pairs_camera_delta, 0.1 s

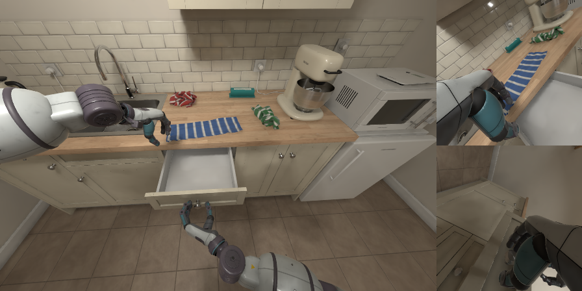R -88 273 654, -7 -59 80, -100 4 -5, 56, tips 21 20 153, 30 97 155, 6 96 155. L -239 -37 609, 3 65 76, -34 72 -60, 44, tips 22 -26 153, 30 -90 155, 6 -90 154. Base. Head -5 45. Camera 1449, 0 -71 -71

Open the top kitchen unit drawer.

R: position x=+1 y=+14 z=-16 rotation rx=-0.1 ry=+0.0 rz=+0.0 grip=+1 thumb thumb_x=+0 thumb_y=+1 thumb_z=+0 index index_x=+0 index_y=+0 index_z=+0 middle middle_x=+0 middle_y=+0 middle_z=+0 | L: position x=+0 y=-3 z=+3 rotation rx=+0.3 ry=+0.5 rz=+0.5 grip=+8 thumb thumb_x=+0 thumb_y=+3 thumb_z=+0 index index_x=+0 index_y=-3 index_z=+0 middle middle_x=+0 middle_y=-4 middle_z=+0 | base forward=+0 left=+0 turn_left=+0.0
